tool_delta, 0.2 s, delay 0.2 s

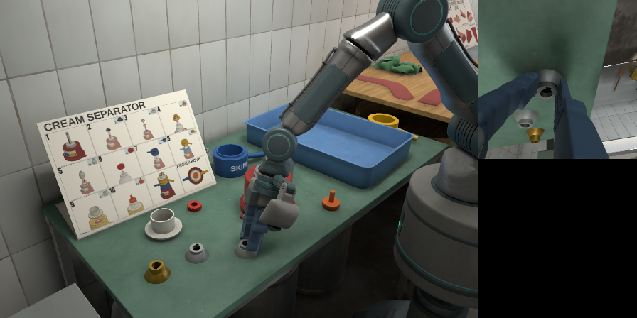R 33 610 708, -24 93 -28, 32 -20 -93, 28. Base. Camera 637, 0 47 88, 100 0 0

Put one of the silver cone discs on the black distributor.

R492502465502499506490 B500500500
